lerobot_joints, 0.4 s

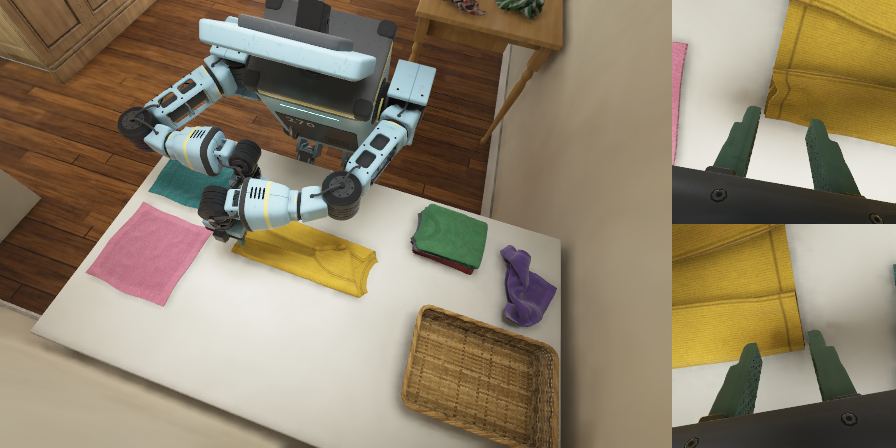R joints 106 37 -87 133 73 -94 95, 369 -119 71, 12 -1 -99, 0 -100 1, 40. L joints 113 -10 -92 64 87 -87 -106, 500 -124 71, -1 0 -100, 1 100 0, 40. Torso joints 393. Base. Camera 810 249 969, -45 -10 -88, -31 95 5
{"right_j1.pos": 105.6, "right_j2.pos": 36.6, "right_j3.pos": -87.1, "right_j4.pos": 133.0, "right_j5.pos": 72.7, "right_j6.pos": -94.4, "right_j7.pos": 95.1, "right_grip.pos": 36, "left_j1.pos": 113.5, "left_j2.pos": -10.2, "left_j3.pos": -92.2, "left_j4.pos": 63.6, "left_j5.pos": 87.2, "left_j6.pos": -86.8, "left_j7.pos": -106.4, "left_grip.pos": 36, "t1.pos": 393.0, "forward.pos": 0.0, "left.pos": 0.0, "turn_left.pos": 0.0}

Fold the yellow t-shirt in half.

{"right_j1.pos": 104.7, "right_j2.pos": 36.2, "right_j3.pos": -87.8, "right_j4.pos": 132.5, "right_j5.pos": 71.4, "right_j6.pos": -94.0, "right_j7.pos": 95.2, "right_grip.pos": 36, "left_j1.pos": 112.6, "left_j2.pos": -9.5, "left_j3.pos": -92.6, "left_j4.pos": 64.3, "left_j5.pos": 86.5, "left_j6.pos": -86.1, "left_j7.pos": -106.3, "left_grip.pos": 36, "t1.pos": 393.0, "forward.pos": 0.0, "left.pos": 0.0, "turn_left.pos": 0.0}
